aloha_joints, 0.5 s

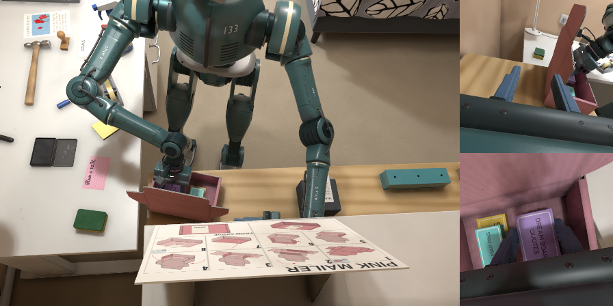R joints 72 21 -95 96 -135 76 82, 511 -39 87, 45 0 -89, 1 -100 1, 57. L joints 60 30 -49 36 -44 83 -94, 616 188 207, 11 -98 -19, -99 -12 4, 50. Torso joints 374. Base. Camera 876 125 1223, -44 0 -90, -17 98 8
[1.054, 0.523, -0.862, 0.633, -0.773, 1.448, -1.634, 0.46, 1.257, 0.368, -1.653, 1.674, -2.359, 1.328, 1.431, 0.52, 0.374, 0.000, 0.000, 0.000]

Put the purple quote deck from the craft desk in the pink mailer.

[1.053, 0.522, -0.862, 0.632, -0.773, 1.448, -1.634, 0.46, 1.228, 0.360, -1.667, 1.648, -2.388, 1.300, 1.436, 0.47, 0.374, 0.000, 0.000, 0.000]
